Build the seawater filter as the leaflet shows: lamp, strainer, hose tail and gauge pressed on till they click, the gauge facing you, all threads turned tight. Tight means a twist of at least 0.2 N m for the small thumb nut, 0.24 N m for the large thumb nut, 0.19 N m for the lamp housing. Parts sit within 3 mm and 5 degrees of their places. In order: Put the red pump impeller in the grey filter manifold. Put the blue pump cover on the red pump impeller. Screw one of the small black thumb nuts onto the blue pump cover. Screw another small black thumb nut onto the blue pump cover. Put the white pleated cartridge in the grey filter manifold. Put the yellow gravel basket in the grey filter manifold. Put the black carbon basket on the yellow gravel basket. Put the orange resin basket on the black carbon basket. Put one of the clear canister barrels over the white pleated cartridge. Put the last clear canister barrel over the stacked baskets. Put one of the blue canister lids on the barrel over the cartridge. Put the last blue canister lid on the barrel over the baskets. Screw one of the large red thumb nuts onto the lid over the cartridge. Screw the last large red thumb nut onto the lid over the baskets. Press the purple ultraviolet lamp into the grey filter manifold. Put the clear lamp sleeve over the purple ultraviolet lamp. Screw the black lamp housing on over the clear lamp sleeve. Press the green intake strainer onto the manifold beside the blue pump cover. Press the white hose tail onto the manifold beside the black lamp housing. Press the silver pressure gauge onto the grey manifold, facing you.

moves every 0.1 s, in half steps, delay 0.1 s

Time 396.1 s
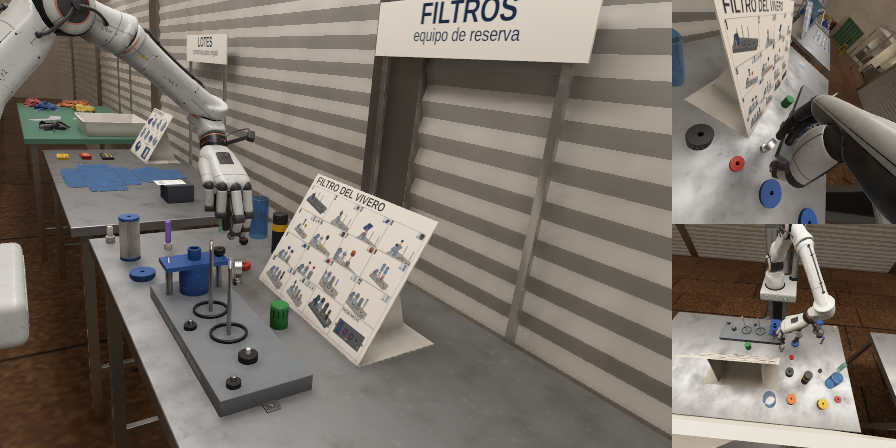C517 R445595534499600499558500418042t521535676i534598678m509598678r486558594l470556585e378484478

R494534600504462499500
R495534598504462499500
R494534600504462499500
R496532601504464499500
R494532600504466499500
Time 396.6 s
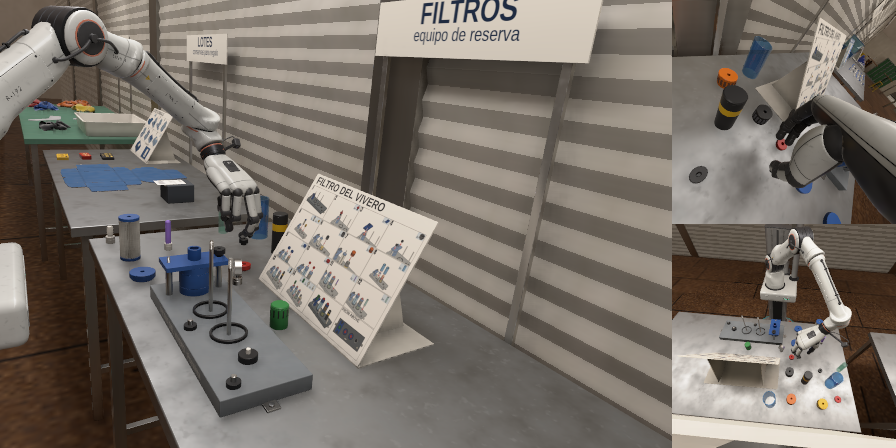C517 R444604561499600499582500443042t521535676i534598678m509598678r486558594l470556585e377497491

R494532594504472499500
R495528582507478498500
R498522566505482497500
R498514549504488499500
R496510536504492499500
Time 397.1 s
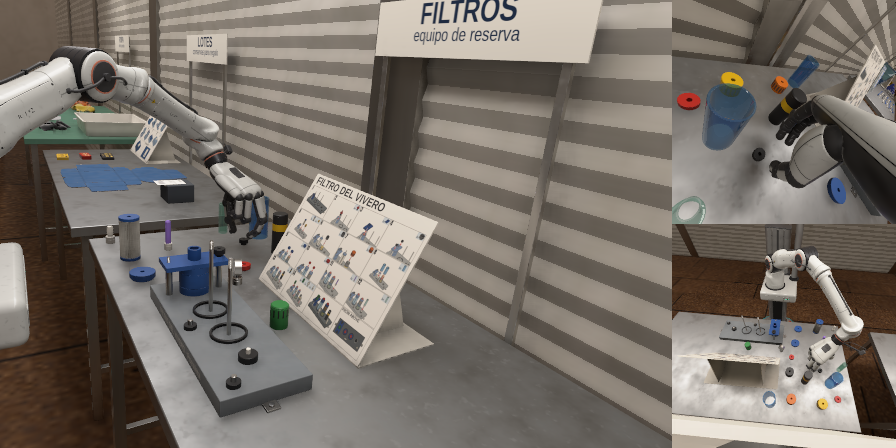C517 R443613585500600500593500464042t521535676i534598678m509598678r486558594l470556585e377513501

R498506522
hold
hold
hold
hold
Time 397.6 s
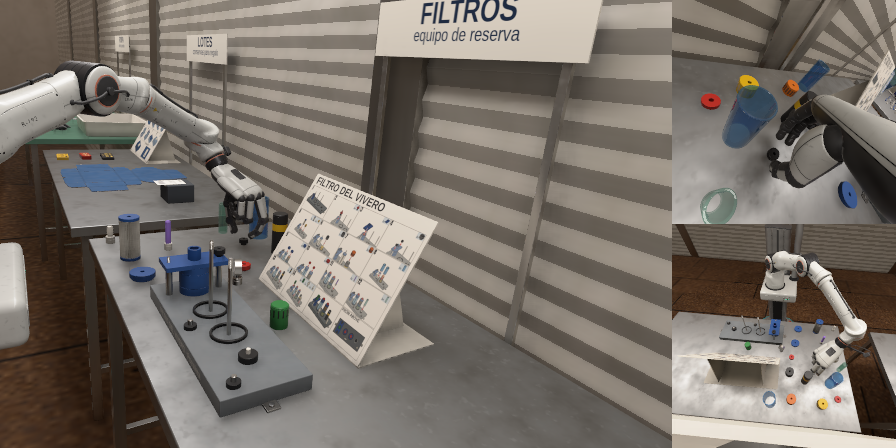C517 R443614591500600501594500467042t521535676i534598678m509598678r486558594l470556585e376519503

R498514499499500502500
R498528501t500502500i500498500m500498500
R498532499498500499500t500504500i499499500m500499500
R498520499t501508499i499497500m500498500r500500497l500500498
R499510498t500501500i499500500m500500501r500499500l501500500
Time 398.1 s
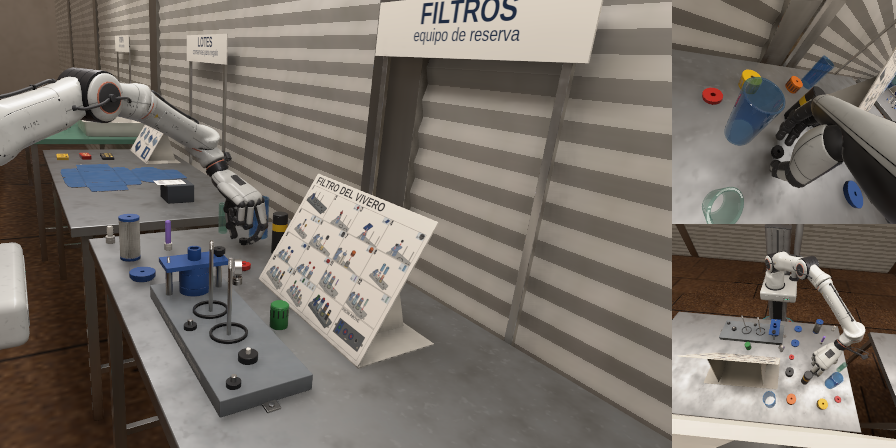C517 R442620591500600500594500467039t521537676i534597678m509597678r486558594l470556585e377523505

Rt500504499i500497499m500497499r500500499l500500499
Rt500497500i500499500m500499500r500500502l500500501
Rt500500501i501498500m500497500r500500501l500500501
Rt500502501i500497501m500496501
Ri500496500
Rt500505500i500496500m500495500
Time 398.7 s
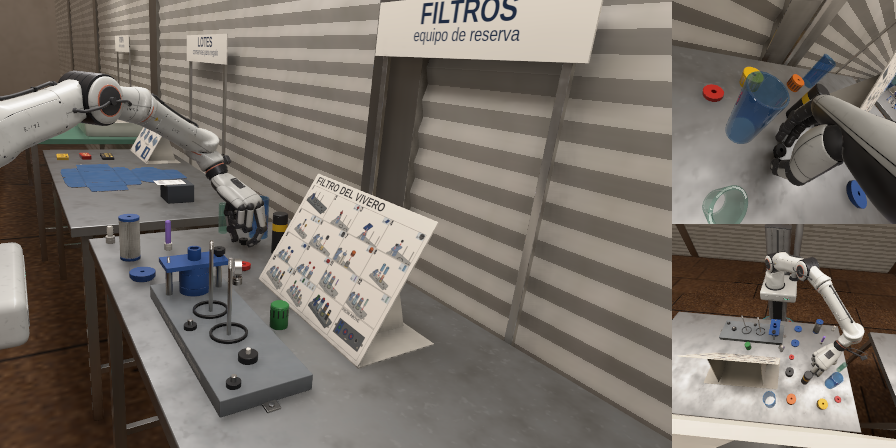C517 R442621592500600500594500467033t522540677i534594678m509594678r486557594l469555585e377523505

Rt500505500i500495500m500494500
Rt500505500i500496500m500494500
Rt500505500i500495500m500495500
Rt499501500i500495500m500494500
Rt500502499i500499500m500498499
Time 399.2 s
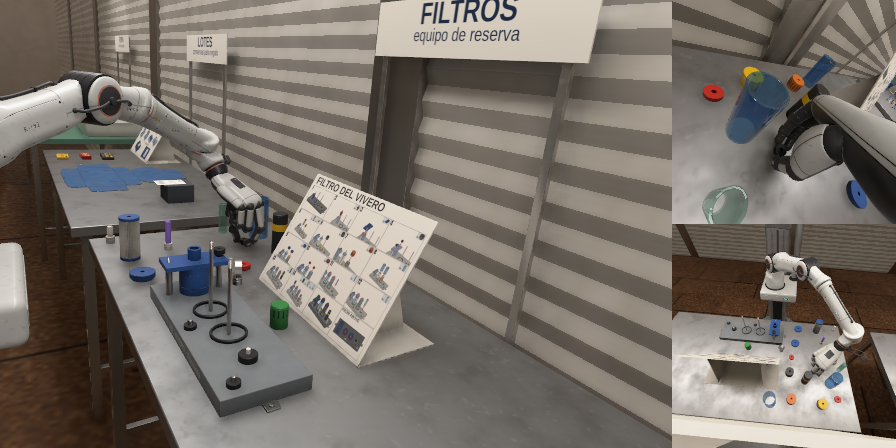C517 R442621592500600500594500467019t522547677i534588678m509586678r486557594l469555585e377523505

Rt500507498i499498499m500497498r500500498l501500498
Rt501514496i499497498m500497497r500500496l501501496
Rt501514496i499495498m500495498r500500496
Ri499494498m500494498r500500496l501501496
Ri499493498r500500496l501501496
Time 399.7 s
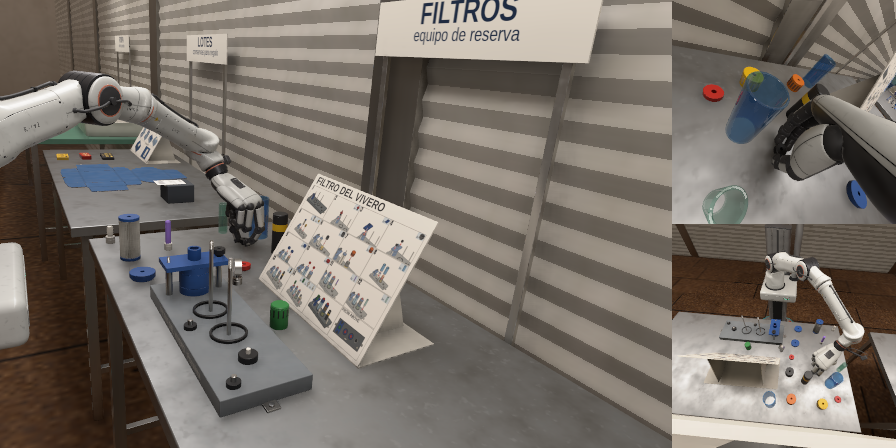C517 R442621592500600500594500467016t522549676i534587678m509585678r486557590l470556581e377523505

Rt500511497r500501496
Rr500501496l500501497
Rr500501496l500501497
R499494496
R498476487r500501496l500501497
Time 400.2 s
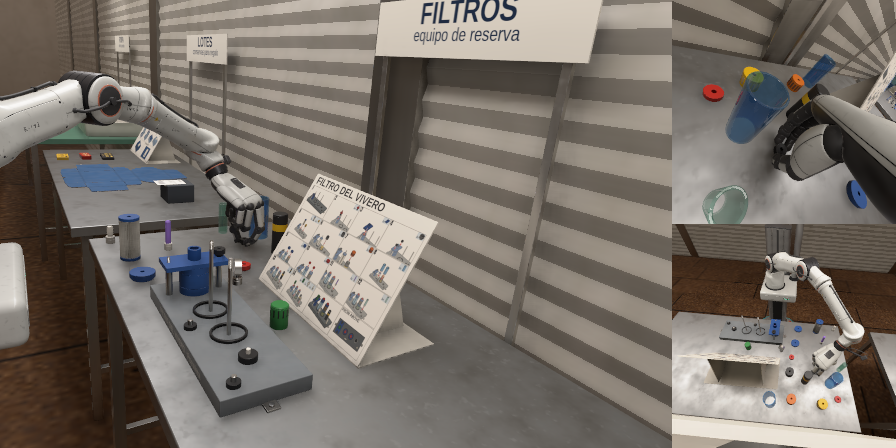C517 R442621592500600500594500467016t522548676i534587678m509584678r486558584l470558576e377523505

R495458476
R490452449
R484460425r499502498l500501499
R482464410
R479464400
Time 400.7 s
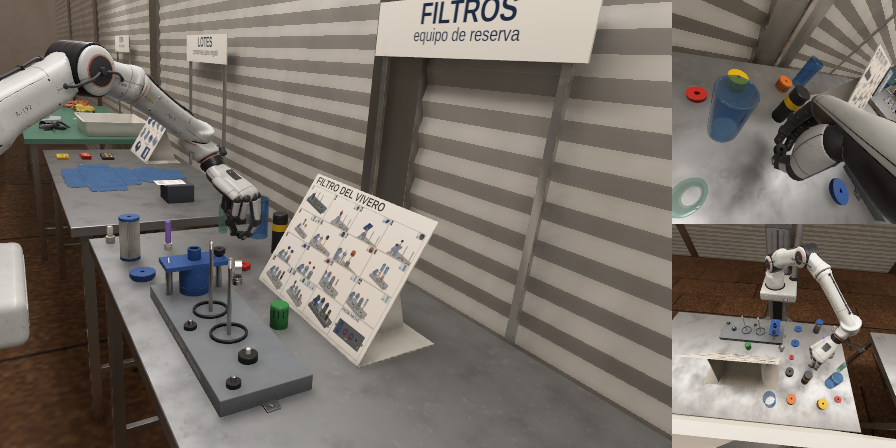C517 R440613582500600501594500467016t522548676i534587678m509584678r486559580l469559573e375507498

R478466396
R478466396498502501500
R480466396498508501500
R481468399498514501500
R480468396498518501500
